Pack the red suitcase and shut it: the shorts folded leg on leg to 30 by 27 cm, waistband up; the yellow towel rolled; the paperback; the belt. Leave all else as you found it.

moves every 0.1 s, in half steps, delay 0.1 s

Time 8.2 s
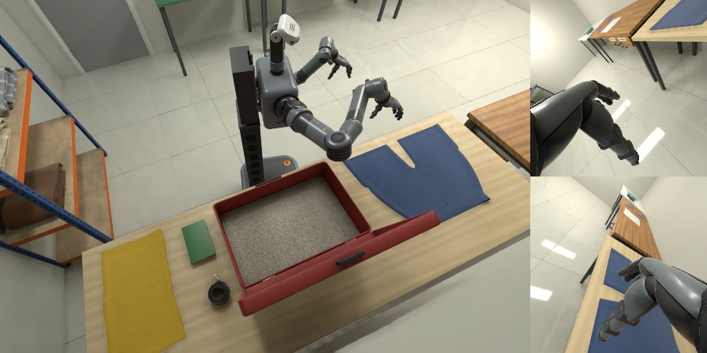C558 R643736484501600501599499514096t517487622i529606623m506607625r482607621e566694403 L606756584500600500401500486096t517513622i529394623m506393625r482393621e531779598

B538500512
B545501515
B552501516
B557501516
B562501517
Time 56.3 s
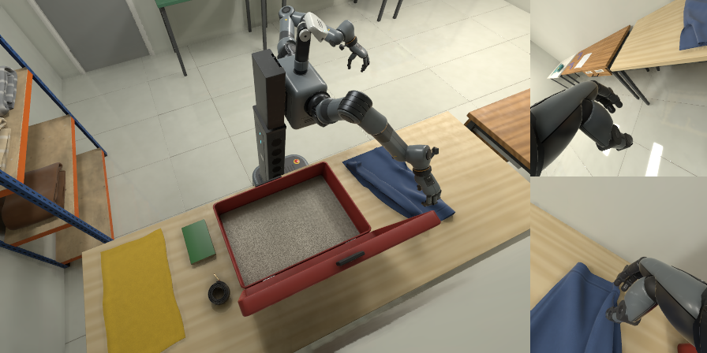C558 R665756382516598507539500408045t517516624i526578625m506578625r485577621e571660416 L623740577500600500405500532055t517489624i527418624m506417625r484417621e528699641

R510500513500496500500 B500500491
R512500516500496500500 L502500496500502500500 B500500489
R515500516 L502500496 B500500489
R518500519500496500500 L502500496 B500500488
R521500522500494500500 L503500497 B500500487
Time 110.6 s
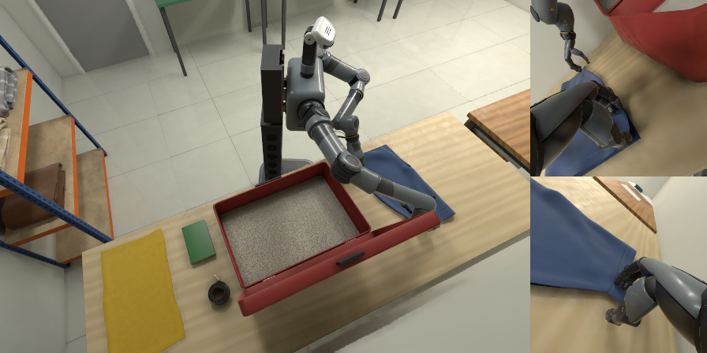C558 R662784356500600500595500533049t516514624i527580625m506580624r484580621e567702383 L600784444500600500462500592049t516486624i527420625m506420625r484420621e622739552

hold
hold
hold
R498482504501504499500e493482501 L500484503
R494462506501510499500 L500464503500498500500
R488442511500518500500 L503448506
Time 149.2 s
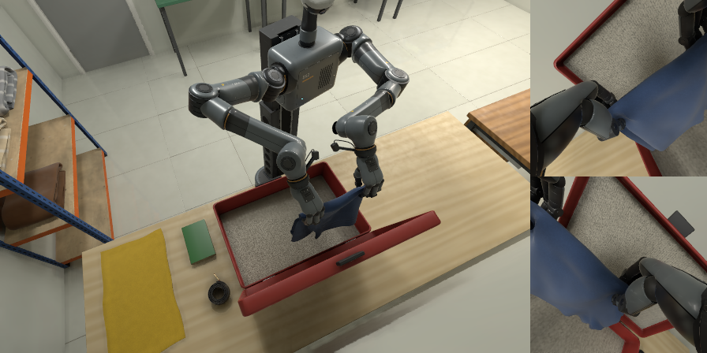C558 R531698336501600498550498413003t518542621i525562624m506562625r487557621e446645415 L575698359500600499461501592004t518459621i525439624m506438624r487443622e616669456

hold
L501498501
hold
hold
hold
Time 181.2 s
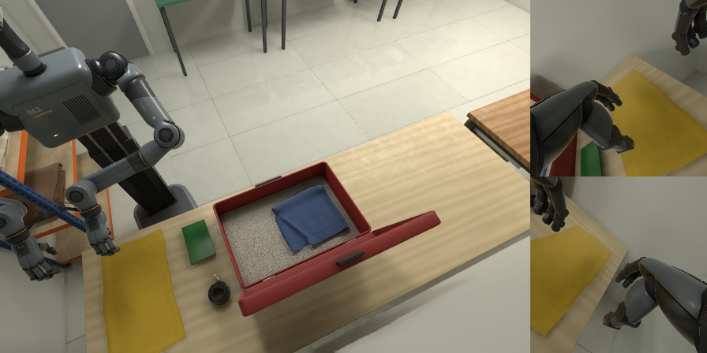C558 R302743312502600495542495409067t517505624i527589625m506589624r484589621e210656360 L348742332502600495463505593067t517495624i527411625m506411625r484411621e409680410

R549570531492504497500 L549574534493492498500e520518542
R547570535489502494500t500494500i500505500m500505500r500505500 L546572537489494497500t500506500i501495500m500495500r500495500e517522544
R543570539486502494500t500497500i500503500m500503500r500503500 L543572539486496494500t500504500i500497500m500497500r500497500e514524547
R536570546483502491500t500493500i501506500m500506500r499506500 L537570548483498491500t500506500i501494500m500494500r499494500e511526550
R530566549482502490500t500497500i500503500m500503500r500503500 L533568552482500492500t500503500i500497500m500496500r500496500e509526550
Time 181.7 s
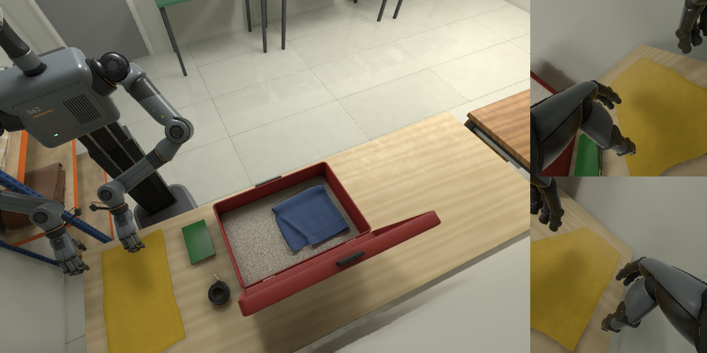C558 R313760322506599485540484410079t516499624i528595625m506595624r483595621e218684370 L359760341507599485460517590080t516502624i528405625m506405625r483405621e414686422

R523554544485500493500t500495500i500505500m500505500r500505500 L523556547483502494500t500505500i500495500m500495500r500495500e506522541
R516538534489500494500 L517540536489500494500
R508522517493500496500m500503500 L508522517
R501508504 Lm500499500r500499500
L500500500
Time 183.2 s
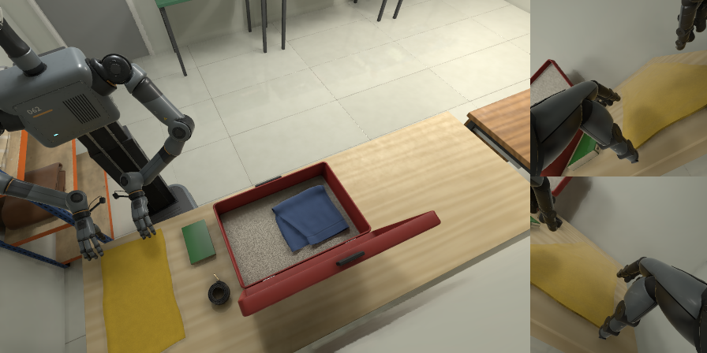C558 R313773339520586453535449421096t517490623i529603624m506604624r482604621e221694386 L358773359521586453466552578096t517511622i529396624m506394625r482394621e407698435

R488514528480500491500t500498499i500503499m500503500r500503500 L486514529480500491500t500502500i500498499m500498500r500499500
R491508520487500493500m500502500 L491510522486500494500
R497504511493500496500 L494506511492502497500m500499500
Rt500499500
hold
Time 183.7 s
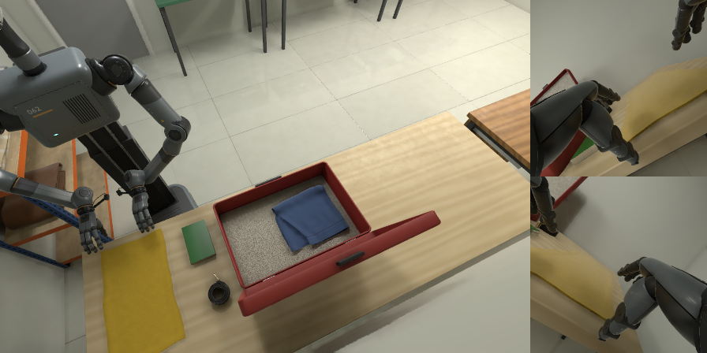C558 R311775344525579444531438428096t517487622i529606623m506607625r482607621e222696388 L355775364525578443469562572096t517513622i529398625m506393625r482393621e403702437

hold
hold
hold
hold
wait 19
R499510501 L500508503
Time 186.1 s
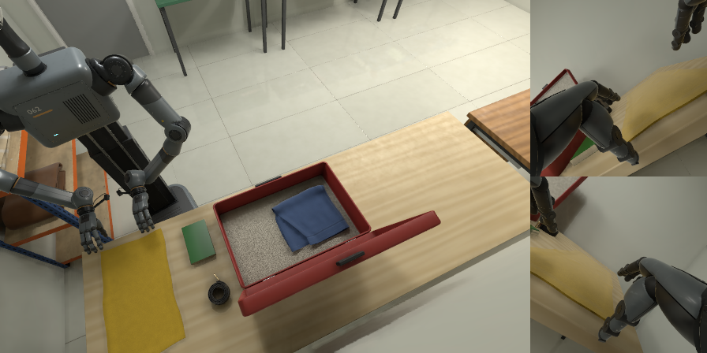C558 R311775344525579444532439428096t517487622i529606623m506607625r482607621e222696388 L355775364524579443469562572096t517513622i529398625m506393625r482393621e403702437

R497522503497500500500 L498518504497498500500
R497534506493500498500 L497532506494498497500e475514496
R497542506492500497500 L497540506494500497500
R497546506493500496500 L498544504494500497500
R499546501494500497500 L500544503494500497500
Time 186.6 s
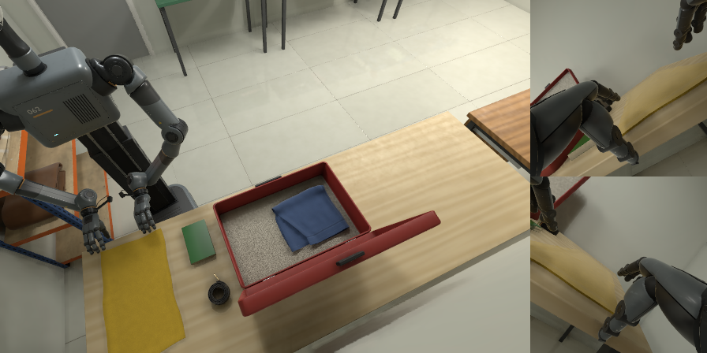C558 R311783345526576440531435431096t517487622i529606623m506607625r482607621e228701388 L355783365526576440469565570096t517513622i529398625m506393625r482393621e396706437

R499546501 L500546503
R499544501 L500544503
R500536500 L499536501
R500526500 L500526500
R500514500 L500514500
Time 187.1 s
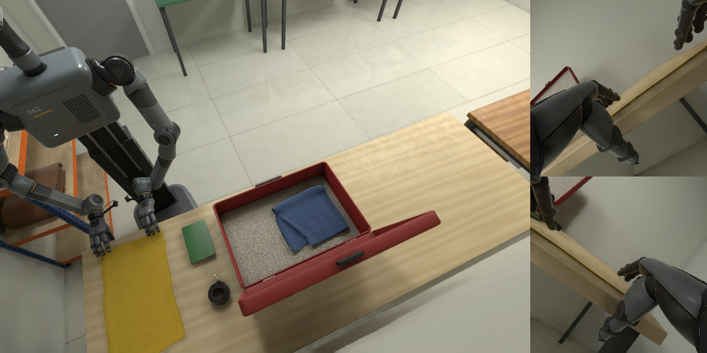C558 R311794345527574438530433432096t517487622i529606623m506607625r482607621e236706388 L355794365527574439470567568096t517513622i529398625m506393625r482393621e387710438

hold
hold
hold
hold
R501500499 L501500499
R502504496 L502504496
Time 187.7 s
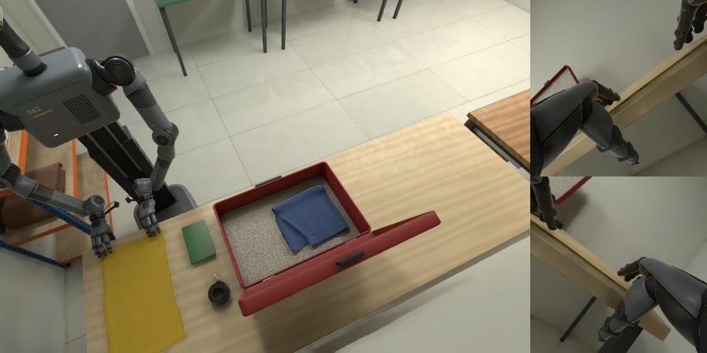C558 R311795345527574439530433432096t517487622i529606623m506607625r482607621e236706388 L355795365527575439470567568096t517513622i529397625m506393625r482393621e387710438

R503506492 L504506493
R503506492 L503508492
R503506494 L503506494
L501504499
R501502499 L500502500i500496499
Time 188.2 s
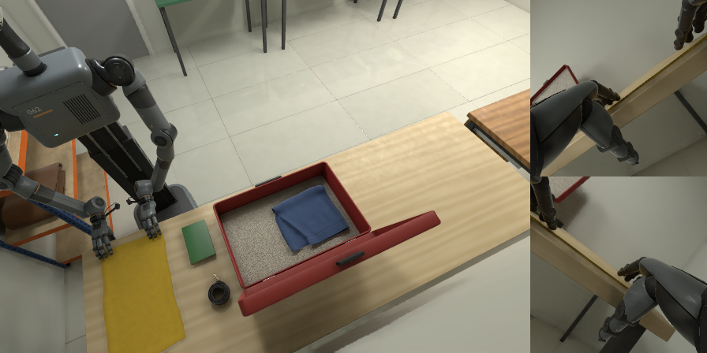C558 R311797343527574439530433432096t517487622i529606623m506607625r482607621e238707388 L356796364527574439470567568096t517513622i529397624m506393625r482393621e386710437

R500502500 L500502500
L500504500i500496499
R500502500 Li500499500
L500502500
R500502500 L500502500
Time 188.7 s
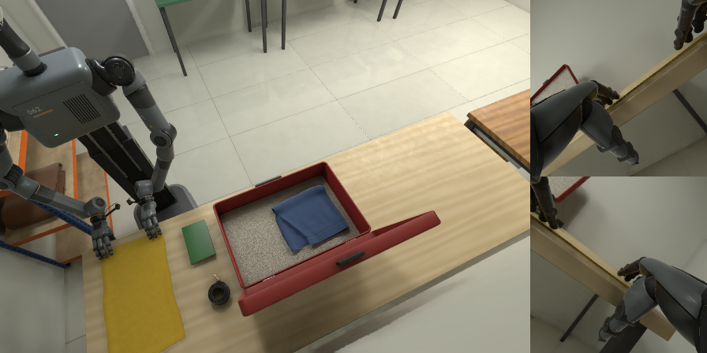C558 R311797343527574439530433432096t517487622i529606623m506607625r482607621e238707388 L356797364527574439470567568096t517513622i529393623m506393625r482393621e385710437

hold
hold
Li500501500m500501500
hold
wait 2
Li500501501
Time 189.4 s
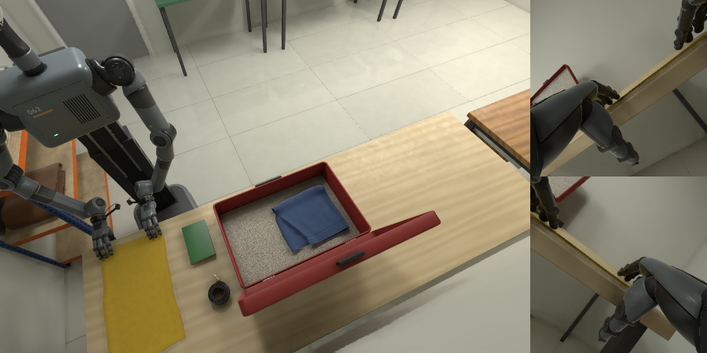C558 R311797343527574439530433432096t517487622i529606623m506607625r482607621e238707388 L356797364527574439470567568096t517513622i529393623m506392624r482393621e385710437

hold
Lm500502500
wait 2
Li500501500
hold
Li500501500
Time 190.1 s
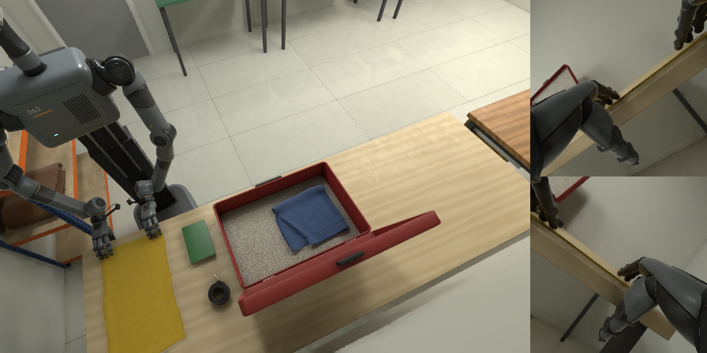C558 R311797343527574439530433432096t517487622i529606623m506607625r482607621e238707388 L356797364527574439470567568096t517513622i529394623m506393624r482393621e385710437

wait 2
Li500503501m500501501
Li500504501
Li499505501
L500502500i499506501
Li499506502
Li499508502
Li499510503m500501500
R500502500 L500504500501500501500
R500504500 Li499511503
Li499511503
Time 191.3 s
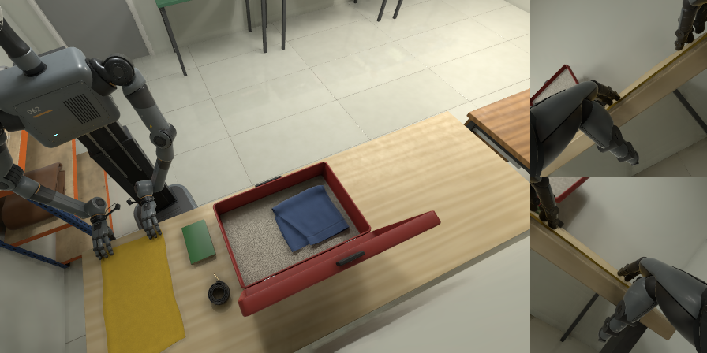C558 R311798343527574439530433432096t517487622i529606623m506607625r482607621e239708388 L356797363527574438470567568096t517513622i529397624m506393625r482393621e384710437

L500504500i499512503
R501502499 L500502500
Li499511502m500499500
R500502500
R499504501
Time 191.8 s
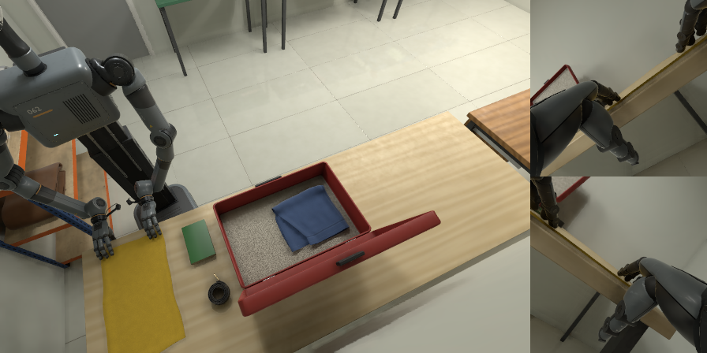C558 R311798343527574439530433432096t517487622i529606623m506607624r482607621e239708388 L356796363527574438470567568096t517513622i529399625m506393625r482393621e385710437

L500504503
L500502503
hold
hold
hold
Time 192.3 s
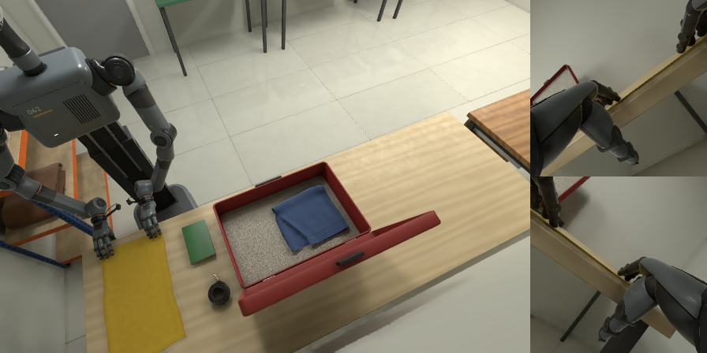C558 R311798343527574438530433432096t517487622i529606623m506608625r482607621e239708388 L356796363527574438470567568096t517513622i528400625m506393625r482393621e385710437

hold
R500502500m500498501
Ri500499501
hold
Ri500498501
Rm500498500
R500502503 L498502504
R497502508m500498500 L495502510
R495502513 L494504514
R494500514 L495504515
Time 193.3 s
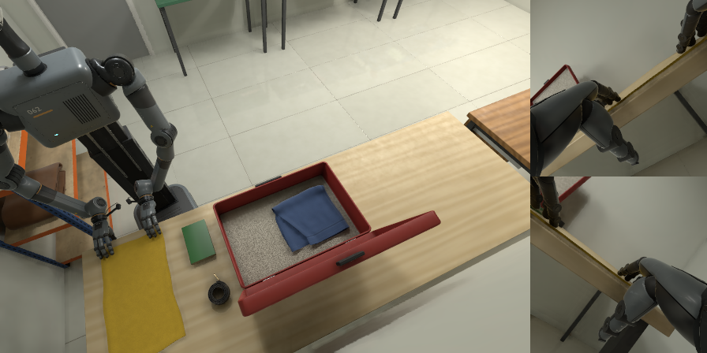C558 R311798345527574439530433432096t517487622i529607623m506608624r482607621e239708389 L355796365527574438470567568096t517513622i528400625m506393625r482393621e385710438

R494502514 L495502515
R493502513m500497501 L494502514
R494502511i500498501 L494504514
R494502511 L494504517
R494502514i500497501 L494502517
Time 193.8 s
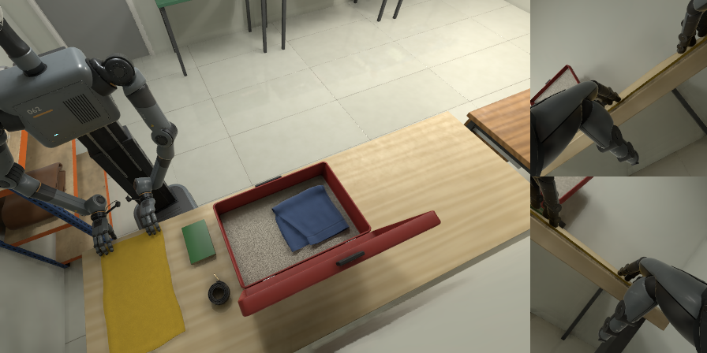C558 R309798348527574438530433432096t517487622i529606623m506608625r482607621e238708390 L353796369527574438470567568096t517513622i528401625m506393625r482393621e385711440

R494502514 L494502514
R494502514 L494504514
R494502514m500497500 L494504514
R494502514 L494502514
R494502514m500497500 L495502515
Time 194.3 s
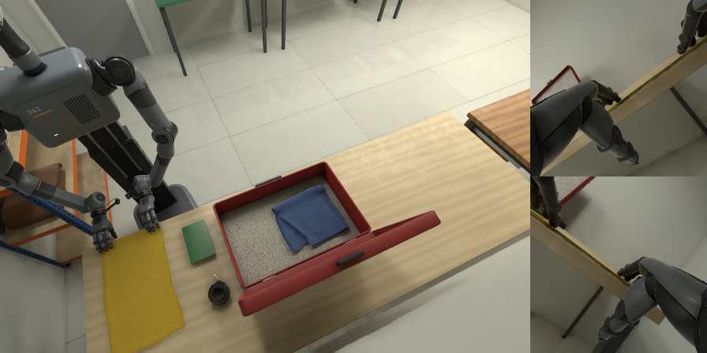C558 R308798352527574438530433432096t517487622i529606624m506607624r482607621e237707392 L352796372527574439470567568096t517513622i528402625m506393625r482393621e385711441

R494502514 L495504515
R494502514 L494502514
R493502513i500499500 L494502514
R493502513 L494502514
R495502513 L494502514
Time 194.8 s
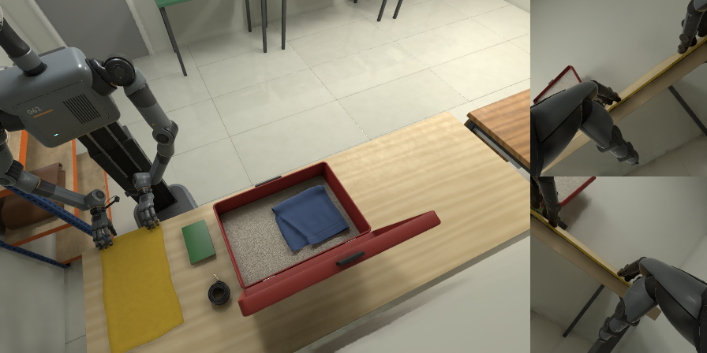C558 R306798355527574438530433432096t517487622i529605624m506607624r482607621e236707393 L351796375527574439470567568096t517513622i528402625m506393625r482393621e385712443

R495502513 L494504514
R494502514 L494504514
R494502514i500501500 L495502515
R495502510 L495502513
Rm500499501
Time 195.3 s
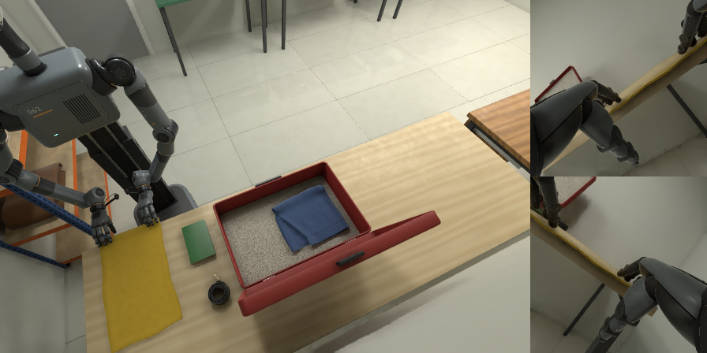C558 R305798358527574438530433432096t517487622i529606623m506606624r482607621e236707394 L349796378527574439470567568096t517513622i528403626m506393625r482393621e385712444

hold
R500500500
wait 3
R501496499499500499500t500501501m500499500r500496500 L501502499499500499500t500498501i499508502m500502500r500502500
R502492496t500507502i500496501m500498500r501493500 L503502497t500497502i499510502m500504500r500504500
R503490494496500498500t500502501i500498501r500498500 L504502496497500497500
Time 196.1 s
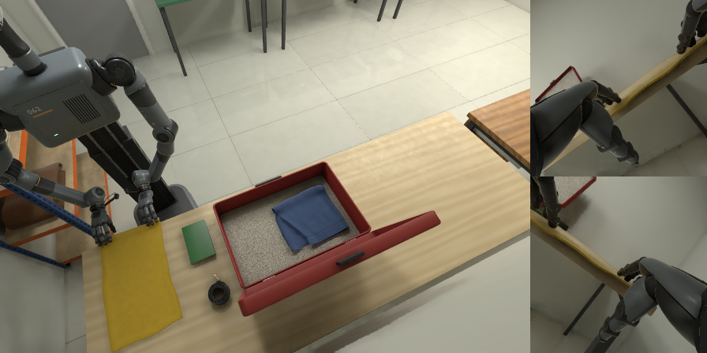C558 R305797358527574438530432433096t517489622i529604624m506606625r482603621e235707394 L349795378527573438470568567095t517511622i528405626m506395625r482396621e384712445

R503490494496502498500t500507502i500498501r500497500 L504500496497500497500t500495502i500502501m500502500r500501500
R504490493494502497500t500516503i500494501m500496500r500497500 L506500494497500497500t500495501i501495499m500499500r500504500
R504492493494500497500t500504501i500496500r500495500 L506498492496500498500t500495501i500495498m500502500r500502500
R506496492494498497500t500500499m500496499 L505496490496500498500i500498498m500504500r500504500
R503496492494500497500t500497498i500499499m500496500r500495500 L505494490494500497500t500496500r500504500
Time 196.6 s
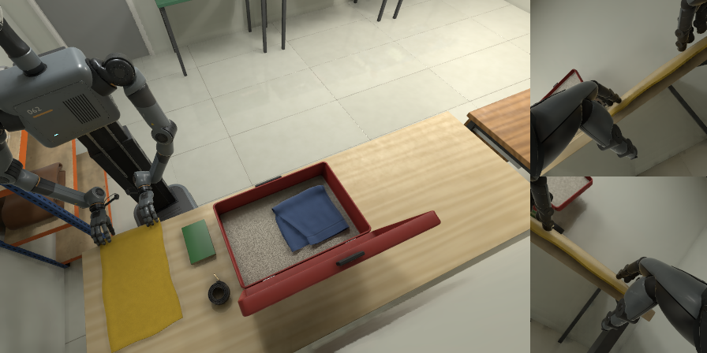C558 R306795356528570435528429435083t517500625i528597626m506602625r483599621e236707394 L350795377528570435472571565088t517505624i528403626m506397625r483400621e383712444

R503496492494500497500t500500499i500497500m500495500 L505494490494500497500i500502499m500505500
R503494492494500497500t500503499i500496499m500495500r500495500 L503496492494500497500t500496500i500504500m500505500r500504500
R506496492494500497500t500504500i500496500m500495500 L503496492494500497500t500496500i500505500m500505500r500504500
R505496490493500498500t500505500i500496500m500495500r500495500 L503496492494500497500t500496500i499505500m500505500r500504500
R503494492493500498500t500504500i500496500m500495500 L503494492493500498500t500496500i500504500m500505500r500504500
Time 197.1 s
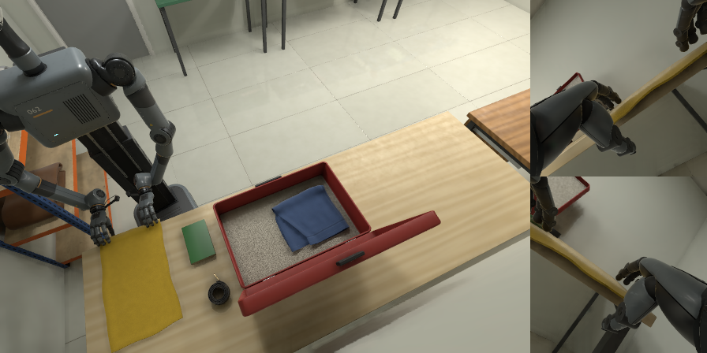C558 R307794354530566431526425439076t517501623i528592625m506595625r483593621e238708393 L351793374531566432474575561076t517499624i528408625m506405625r483406621e382713443

R503494492496500498500t500505500i500495500m500495500r500495500 L503494492493500498500t500496500i500505500m500505500r500504500
R503496492496500498500t500504500i500496500m500495500r500496500 L504496493496500498500t500496500i500504500m500505500r500504500
R503496492494500497500t500505500i500495500m500495500r500495500 L504496493496500498500t500496500i500505500m500505500r500504500
R503494494t500505500i500496500m500495500r500496500 L504494493496500498500t500496500i500504500m500505500r500505500
R503492497496500498500t500505500i500495500m500495500r500495500 L502494496496500498500t500496500i500505500m500505500r500505500
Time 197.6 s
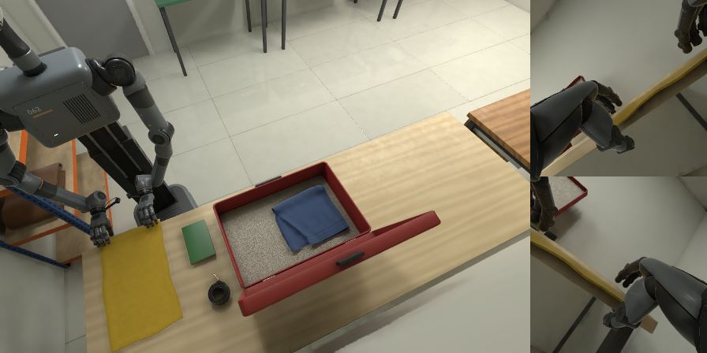C558 R308792351532562428525421443062t517508624i527585625m506587625r484585621e239708392 L352792372531562428475578557063t517493624i527415625m506412625r484412621e381713442

R500494497t500504500i500496500m500495500r500496500 L500492497t500496500i500504500m500505500r500505500
R501494499499500499500t500505500m500499500r500495500 L499492499499500499500t500496500i500505500m500505500r500505500
R500492497499500499500t501516498i499491499m500496499r500496500 L501492499497500497500t500496500i500504500m500505500r500505500
R501492499496500498500t500503500i500496500m500495500r500496500 L501494499t500496500i500505500m500505500r500505500
R501492499t500502500i500496500r500496500 L501494499497500500500t499496500i500504500m500505500r500505500
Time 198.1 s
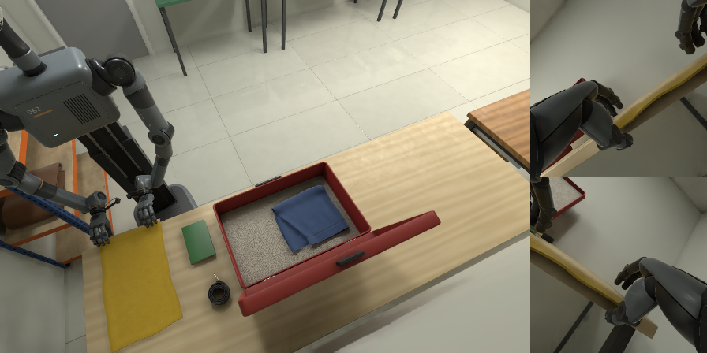C558 R308790351532560427524420445042t517520623i526577624m506581624r485579621e239708392 L352790371532560427477580555050t517488624i526421625m506420625r484420621e381712442

R503492497t499501501i500496501m500496501r500495500 L503492497497500500500t499496500i500505500m500505500r500505500
R500492497499500499500t500503500i500496500m500495500r500495500 L503492497496500498500t500496500i500504500m500505500r500505500
R500494497496500498500t500503500i500495500m500495500r500495500 L500494497t500496500i500505500m500505500r500505500
R501494499t500504500i500496500m500494500r500496500 L499494499t500496500i500504500m500505500r500505500
R500496500t500503500i500497500m500499500r500495500 L500494500t500495500i500505500m500505500r500505500
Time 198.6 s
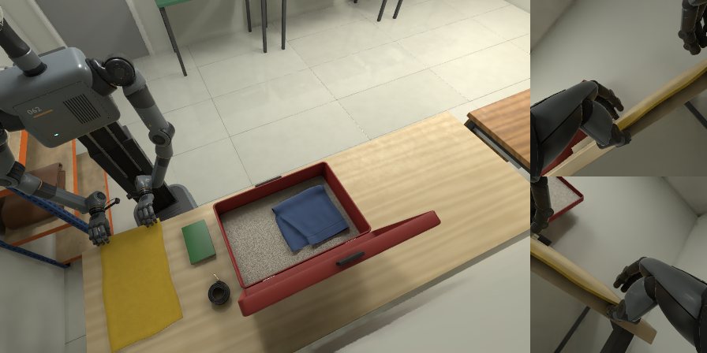C558 R308788350533558425523418447034t517521623i526571625m506573625r485572621e238708392 L353788370533558425477582553037t517482624i526429625m506428625r485427621e382712441

R499496501t501514497i499492498m500496499r500495500 L501496501t500495500i500504500m500505500r500505500
R500496500t500503500i500495500m500495500 L501496501t500495500i500505500m500505500r500505500
R500496500t500502500i500496500r500496500 L500496500t500495500i500504500m500504500r500505500
R500496500t499499502i500498501m500496501r500495500 L499496501t500495500i500505500m500506500r500506500
R499496501t500502501i500496500m500495500 L499496501t500495500i500504500m500504500e501502507
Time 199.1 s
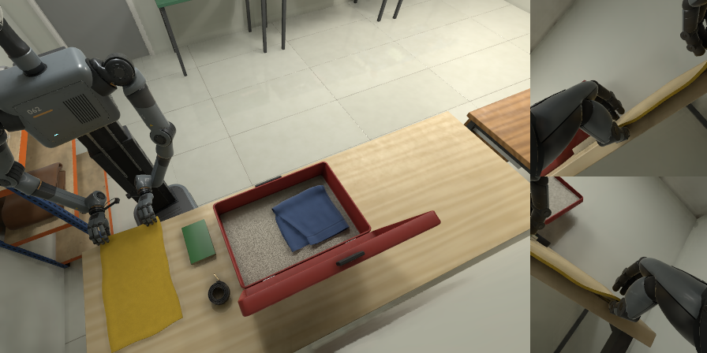C558 R308787350533557425523418447020t517528623i525564625m506566625r486564621e237708391 L353787371533558425477582553022t517474624i525436625m506436625r486436621e383712441

R499496501t500503500i500497500m500495500r500497500 L500496500t500495500e501502510
Rt500506499i500496499m500497499r500495500 Lt500499500i500501500r500502500
Rt501514496i499492498m500496498r501494500 Lt501493498i500504499m500503499r501507500
Rt500502500i500499500m500499500r500498500 Lt500497500i500501500m500501500r500500499
Rt501507498i500496499m500497499r500497500 Lt500497499i500502499r500503500
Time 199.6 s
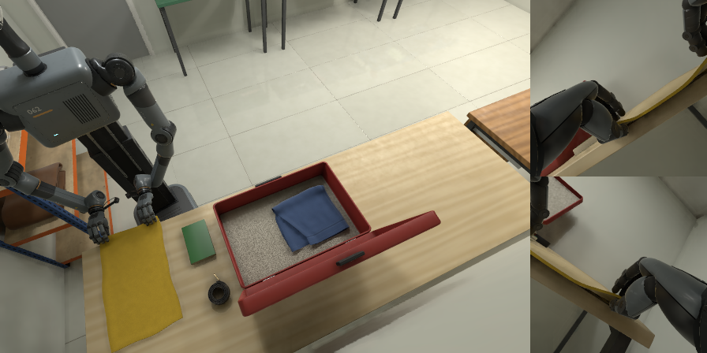C558 R308786350533557425523418447004t517538622i524557623m506560624r486558621e237707391 L353786371533558425477582553011t517468623i525440624m506440624r486442621e383712443

Rt500496501i500502501m500501501r500501500 Lt501489497i500506498m500503499r500503500
Rt501508498i500495499m500498499r500497500 Lt500499500i500499500m500501500r500500501
Rt501516494i499491496m500496498 Lt501492498i500504499m500503499r500503500
Rt502518493i499489496m500494498 Lt501486495i499508498m500505498
Rt501513495i499491497m500496499r500498500 Lt502483493i499510496
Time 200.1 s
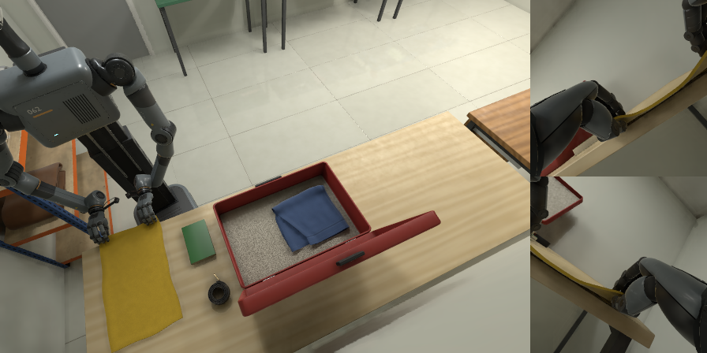C558 R308786350533557425523418447000t517541621i524556624m506558623r487555621e237707391 L353786371533558425477582553002t518461622i524443623m506442624r487444621e383712443

Rt503520491i499487495m500495499 Lt503476489i499514494m500507497r500502500
Ri499486494m500495498 Lm500507497
Rt504524488i499484493m500494497r500499500 L499500501t503475488i499515494m500507497
Rt504525488i499483493m500493497r500499500 Li499516494m500508497r500501500
Lt503474487i499517493r500501500
Rt504525487r500499500 Lm500509496r500502500
Rt504525487i499482492m500492497r500498500 Lt503473487i499518493
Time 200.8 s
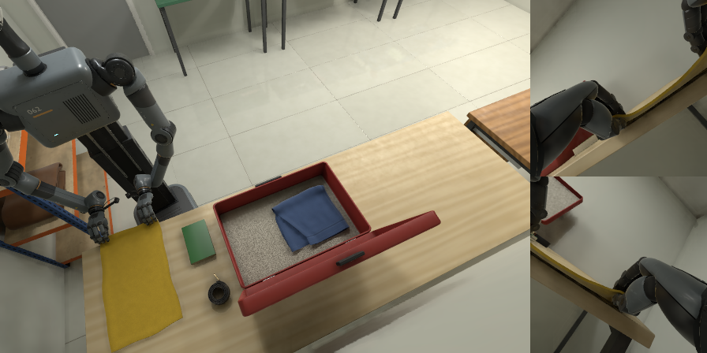C558 R308786350533557425523418447000t517543621i524556624m506556623r487552621e237707391 L352786371533558425477582553000t518459622i524444624m506445624r487448621e383712443

hold
hold
Lt503472486m500509496r500501500
Li498518492
hold
Lm500509496r500501500
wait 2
Li498519492m500509496
hold
R501500501 Lt503471486
Lm500510495
Lr500501500
Lt503470485
Li498520491
L500498500
R501496499504500502500 L501496499504500502500
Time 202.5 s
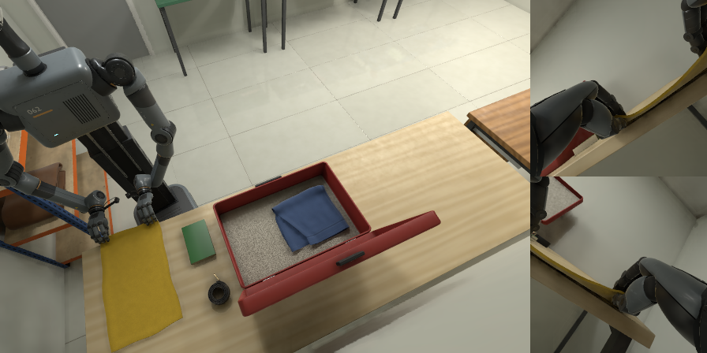C558 R308786350533557425523418447000t517543621i524556624m506556623r487551621e237707392 L352786371533558425477582553000t518460623i524444625m506445624r487451621e383712443

R502492496510500505500 L503492497510500505500
R502488493515500507500 L503488494514500506500
R503484492520500509500 L503484492518500508500
R505482490521500508500 L505482490521500510500
R503484492521500508500 L505484490521500510500
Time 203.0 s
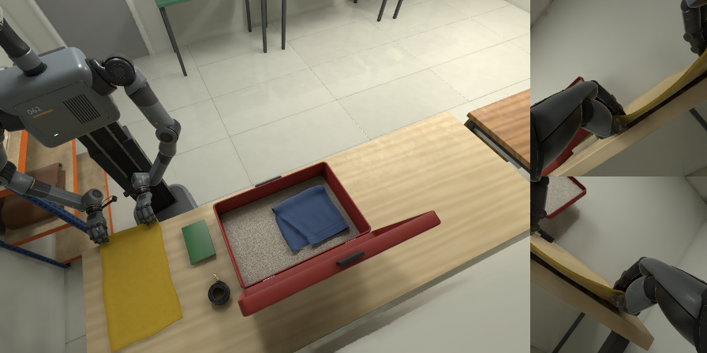C558 R309784349529570434528428436000t517543621i524556624m506556623r487551621e229702390 L353783370529570435472572564000t518460623i524444625m506446624r487451621e393709443

R503484492522500509500 L505486490521500508500
R505484490522500509500 L505486490521500508500
R505486490520500509500 L506486489521500510500
R505488490520500509500 L506486489521500510500
R505488487521500510500 L505486487520500509500
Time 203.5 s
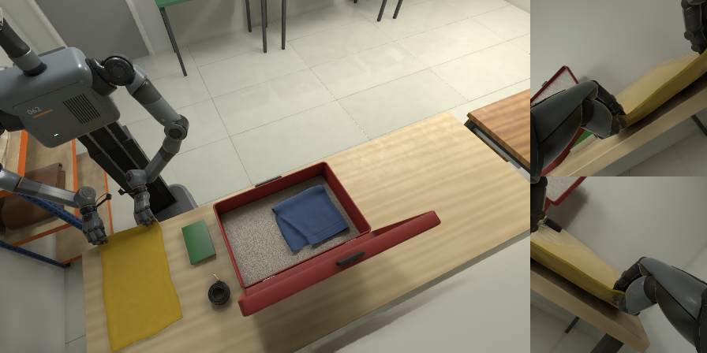C558 R310780347522584450533445423000t517543621i524556624m506556623r487551621e223697389 L354780367522584450466555577000t518460623i524445625m506446624r487451621e402704443

R505488487522500509500 L505488487520500509500
R505488487521500508500 L506488489522500509500e526482492
R505488487520500509500 L506488489522500509500
R506490486521500510500 L506488486520500509500
R506490486521500510500t504525487 L506490486520500509500
